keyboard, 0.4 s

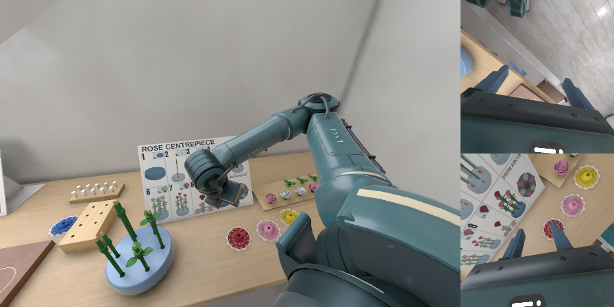R -9 358 341, 20 87 45, 90 1 -43, 52. L -453 288 -89, 0 100 0, -73 0 -68, 110. Base. Head -43 30. Camera 523, 0 50 87, 100 0 0

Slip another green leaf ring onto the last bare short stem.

R> d85 f21 w57 e8
